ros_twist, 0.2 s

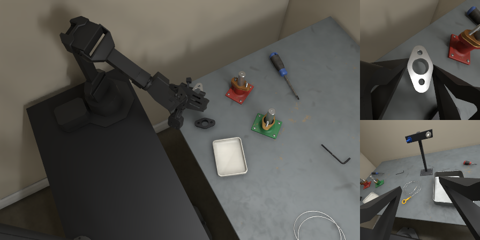R 262 -477 317, 88 22 -42, 24 -97 -1, 66. L 372 303 61, 56 37 -74, 56 -83 1, 41. Camera 140 -240 1086, 11 42 -90, 89 -44 -9

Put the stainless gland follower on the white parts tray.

right_twist: {linear: {x: 0.000, y: 0.000, z: 0.000}, angular: {x: 0.00, y: 0.00, z: 0.00}}
right_gripper: {position: 0.066}
left_twist: {linear: {x: -0.015, y: -0.188, z: 0.053}, angular: {x: -0.05, y: -0.01, z: -0.60}}
left_gripper: {position: 0.036}
